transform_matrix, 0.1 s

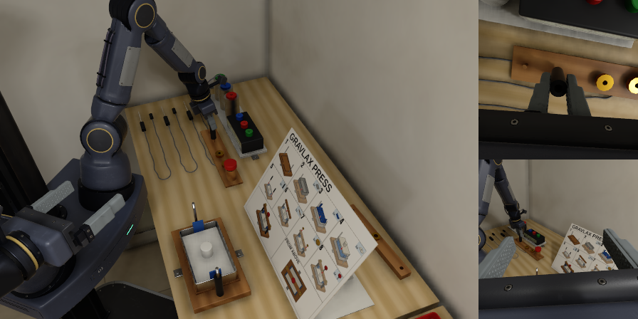R 357 -174 497, 14 99 -7, 97 -13 19, 110. L 216 545 88, 14 15 -98, 71 -70 0, 19. Base. Camera 774 -526 993, -30 68 -67, 93 36 -5
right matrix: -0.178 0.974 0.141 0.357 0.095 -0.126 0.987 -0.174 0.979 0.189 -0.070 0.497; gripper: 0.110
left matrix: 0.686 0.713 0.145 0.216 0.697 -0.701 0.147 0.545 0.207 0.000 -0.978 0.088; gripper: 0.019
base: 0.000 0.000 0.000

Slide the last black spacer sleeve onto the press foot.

right matrix: -0.179 0.974 0.142 0.357 0.095 -0.126 0.987 -0.174 0.979 0.190 -0.070 0.497
left matrix: 0.686 0.713 0.144 0.216 0.698 -0.701 0.146 0.545 0.205 0.000 -0.979 0.107; gripper: 0.000
